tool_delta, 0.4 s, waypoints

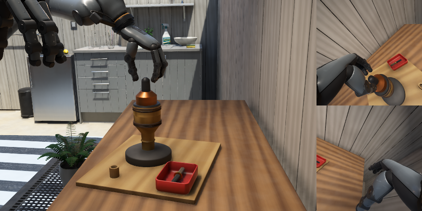R -199 47 501, 0 100 0, 89 0 -46, 96, tips 17 -13 122, 29 106 123, 6 107 125, -18 107 121. L -39 151 898, 0 100 0, -97 0 25, 36, tips 16 -20 124, 26 -73 125, 6 -73 125, -14 -68 121. Base. Camera 398, -1 25 97, 100 2 0

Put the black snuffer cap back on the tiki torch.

R500500500500500500500t500500500 L463510466500499500551t500526500i503475500m500474500r497471500 B500500500
